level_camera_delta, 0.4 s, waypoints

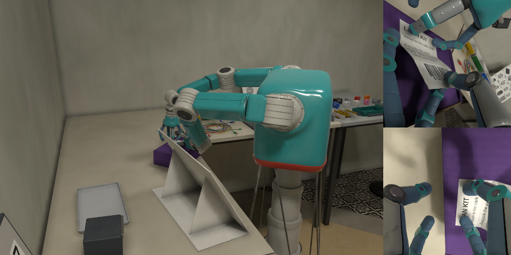R -116 630 1590, -10 99 6, 26 8 -96, 54, tips 0 -34 123, 34 0 123, 0 33 122, -34 0 123. L -27 610 1533, -30 26 92, -30 -94 17, 0, tips 0 4 122, 75 0 121, 0 -4 122, -75 0 122. Base. Camera 1538, 0 34 94, 100 1 0

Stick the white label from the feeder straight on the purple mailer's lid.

R500507501501500500503t500500501i501500501m500503502r500500500 L498499502490500489500t500503500i500500500m500498500r500500500 B500500500
